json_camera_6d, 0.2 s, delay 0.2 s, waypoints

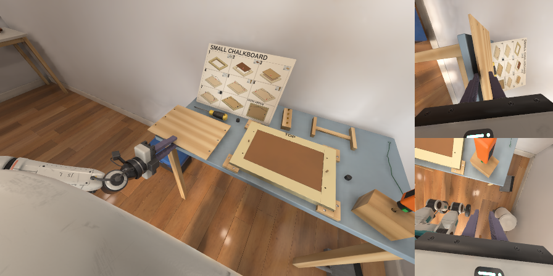R 468 233 201, 0 67 75, 91 31 -28, 30. L -143 19 646, 50 -43 75, 14 -81 -56, 30. Base. Head 24 48. Camera 528, 0 -67 -75
{"right": {"position": [0.468, 0.233, 0.201], "rotation": [0.414, -0.679, 0.606, 0.910, 0.307, -0.277], "gripper": 0.030}, "left": {"position": [-0.143, 0.019, 0.646], "rotation": [-0.852, -0.391, 0.348, 0.144, -0.814, -0.563], "gripper": 0.030}, "base": [0.000, 0.000, 0.000], "head": [0.420, 0.841]}

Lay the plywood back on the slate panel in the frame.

{"right": {"position": [0.468, 0.233, 0.202], "rotation": [0.409, -0.682, 0.606, 0.913, 0.303, -0.275], "gripper": 0.030}, "left": {"position": [-0.133, 0.009, 0.659], "rotation": [-0.852, -0.387, 0.352, 0.143, -0.819, -0.556], "gripper": 0.029}, "base": [0.000, 0.000, 0.000], "head": [0.420, 0.841]}
